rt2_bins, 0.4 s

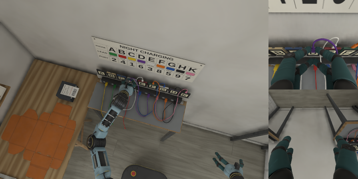R 391 -349 1056, 57 0 -82, 0 100 0, 112, tips 19 -66 131, 19 66 131, -19 66 131, -19 -66 131. L 696 302 1015, 80 -1 -60, -1 -100 0, 5, tips 19 11 129, 19 -11 130, -19 -5 130, -19 5 130. Base. Camera 249 139 2227, 32 10 -94, 28 -96 0

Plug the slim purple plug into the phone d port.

0 128 128 128 128 128 128 0 128 128 128 128 128 128 128 128 128 128 128 128 142 128 125 128 132 129 255 128 128 128 128 128 128 128 128 128 128 128 128 128 128 128
